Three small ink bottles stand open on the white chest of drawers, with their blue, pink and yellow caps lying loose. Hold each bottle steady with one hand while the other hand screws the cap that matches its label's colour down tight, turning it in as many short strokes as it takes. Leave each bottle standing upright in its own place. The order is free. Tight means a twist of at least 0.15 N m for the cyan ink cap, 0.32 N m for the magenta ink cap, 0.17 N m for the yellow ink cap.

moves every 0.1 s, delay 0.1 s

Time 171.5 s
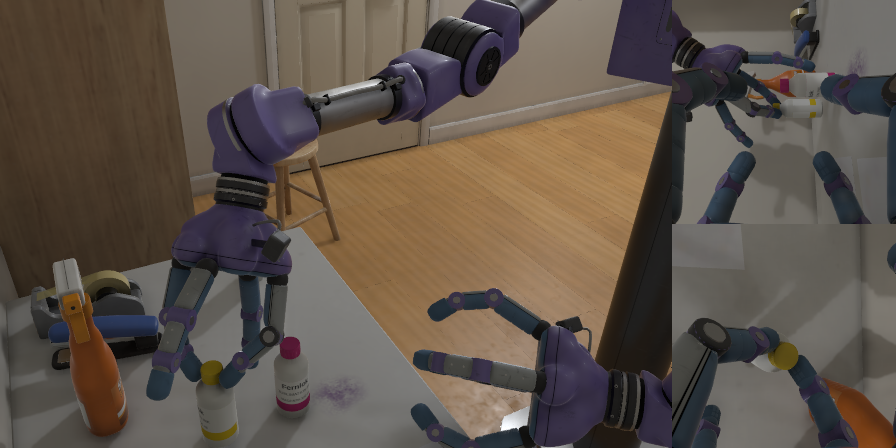C532 R468624371484580443404500528019t500480678i615500677m500519678r384500677 L531628377405503531523571566091t500556678i556500679m500444679r444500679

R500508500
R500505500
hold
hold
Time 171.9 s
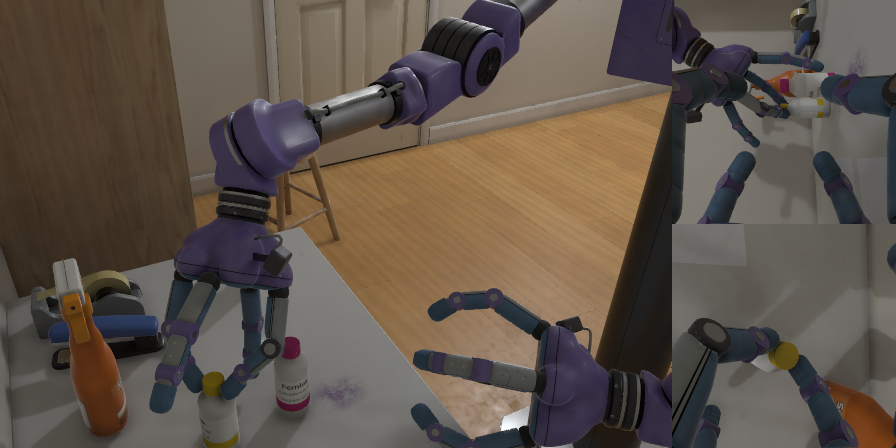C532 R468628371484580442404500528019t500480678i615500677m500519678r384500677 L531628377405503531523571566091t500556678i556500679m500444679r444500679

Rt500510495m501486492
Rt500503499m500495498
Rt500499500m500501500
Rt500497500m500503500
Rt500495499m500505499
Rt500487500i514500493m500513500r485500492
Rt500490501i521500489r480500488
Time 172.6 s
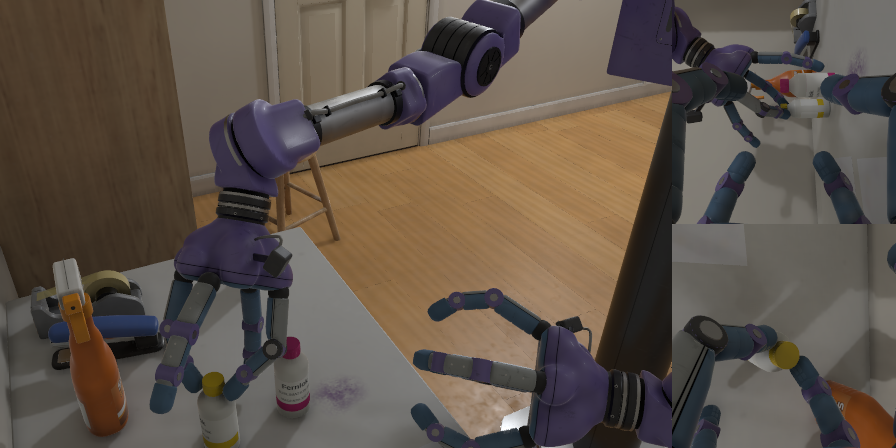C532 R468629371484580443404500528025t500477678i615500677m500522678r384500677 L531628377405503531523571566091t500556678i556500679m500444679r444500679

Rt500494501i517500490m500508501r479500487
R500498500i515500489r484500489
R501492502i511500491r490500492
R502485505i509500493r495500495
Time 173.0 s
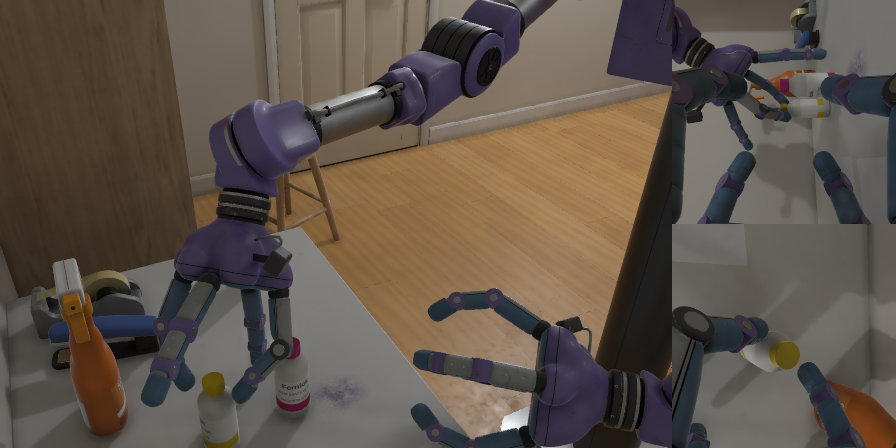C532 R468628371484580442404500528046t500467679i636500665m500532679r360500663 L531628377405503531523571566091t500556678i556500679m500444679r444500679

R502475509i505500496r496500496
R503467512r497500497
R504458515i501500499r497500497
R504454517
